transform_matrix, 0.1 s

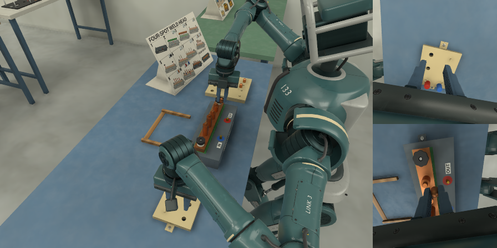R 332 -71 144, -1 0 -100, -99 -10 1, 15. L 329 402 121, 0 1 -100, 100 1 0, 35. Base. Camera 184 723 736, 26 -69 -68, -94 -35 -1
right matrix: 0.100 -0.995 -0.006 0.332 -0.995 -0.100 -0.004 -0.071 0.003 0.006 -1.000 0.144; gripper: 0.015
left matrix: -0.006 1.000 -0.003 0.329 1.000 0.006 0.012 0.402 0.012 -0.003 -1.000 0.121; gripper: 0.035
base: 0.000 0.000 0.000

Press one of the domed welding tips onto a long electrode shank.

right matrix: 0.055 -0.998 -0.007 0.341 -0.999 -0.055 -0.001 -0.015 0.000 0.007 -1.000 0.156; gripper: 0.000
left matrix: -0.006 1.000 -0.003 0.329 1.000 0.006 0.010 0.402 0.011 -0.003 -1.000 0.121
